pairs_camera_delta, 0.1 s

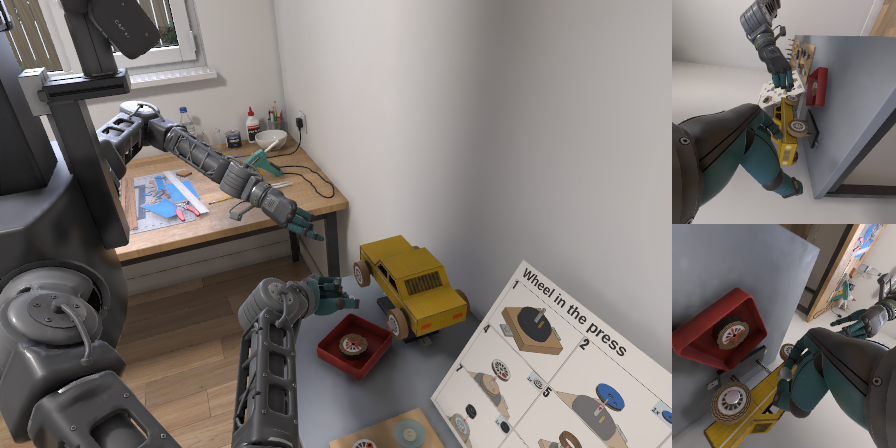R 39 143 854, 93 3 36, -36 -9 93, 5, tips 18 32 107, 19 60 107, 6 45 63, -10 43 56. L -54 20 1051, 81 44 39, -31 -24 92, 49, tips 15 -3 125, 15 -90 126, 6 -44 74, -10 -41 66. Camera 692, -5 -85 -52

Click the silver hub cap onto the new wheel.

R: position x=-6 y=-7 z=+16 rotation rx=-0.4 ry=+0.7 rz=-2.8 grip=-5 thumb thumb_x=+1 thumb_y=+5 thumb_z=-2 index index_x=+1 index_y=-7 index_z=-3 middle middle_x=+0 middle_y=+0 middle_z=+0 ring ring_x=+0 ring_y=+0 ring_z=+0 | L: position x=-9 y=-11 z=+10 rotation rx=+0.5 ry=-0.1 rz=+0.1 grip=-1 thumb thumb_x=+0 thumb_y=+1 thumb_z=+0 index index_x=+0 index_y=+0 index_z=+0 ring ring_x=+0 ring_y=+0 ring_z=+0
